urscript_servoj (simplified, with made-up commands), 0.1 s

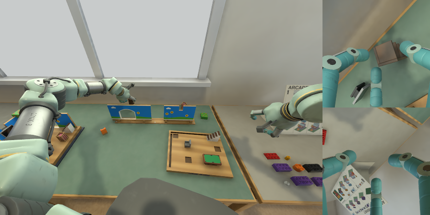R joints 104 54 -99 115 90 -88 76, 581 -279 229, 59 -4 -80, 78 28 56, 49, tips 0 -41 146, 25 15 147, -24 14 147. L joints 97 50 -120 68 -116 41 -70, 706 475 103, 62 13 -77, 0 -99 -16, 43, tips 0 46 146, 18 -10 146, -18 -11 147. Torso joints 304. Base. Camera 108 27 590, 74 24 -63, 31 -95 0
right: servoj([1.8234, 0.9468, -1.7319, 2.0113, 1.5761, -1.5373, 1.3224])
right: rq_move(167)
right: set_thumb([0.000, -0.041, 0.146])
right: set_index([0.025, 0.015, 0.147])
right: set_middle([-0.024, 0.014, 0.147])
left: servoj([1.6882, 0.8754, -2.0962, 1.1931, -2.0208, 0.7208, -1.2301])
left: rq_move(178)
left: set_thumb([0.000, 0.046, 0.146])
left: set_index([0.018, -0.010, 0.146])
left: set_middle([-0.018, -0.011, 0.147])
set_torso([0.304])
set_base([0.000, 0.000, 0.0000])

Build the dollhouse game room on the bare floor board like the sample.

right: servoj([1.8238, 0.9471, -1.7320, 2.0123, 1.5761, -1.5377, 1.3230])
right: set_index([0.024, 0.014, 0.147])
right: set_middle([-0.025, 0.014, 0.146])
left: servoj([1.6479, 0.8496, -2.0866, 1.1487, -2.0160, 0.6970, -1.2175])
left: set_thumb([0.000, 0.047, 0.146])
left: set_index([0.018, -0.010, 0.147])
left: set_middle([-0.018, -0.010, 0.147])
set_base([0.000, 0.000, 0.0001])
